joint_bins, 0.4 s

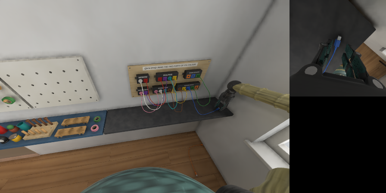R joints 112 80 51 81 -85 -73 68, 657 -791 772, 1 0 -100, -93 -36 -1, 39. Torso joints 574. Base. Camera 134 -38 1434, 76 -9 -65, -13 -99 -2

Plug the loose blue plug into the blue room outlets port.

127 128 128 127 129 129 127 89 128 128 128 128
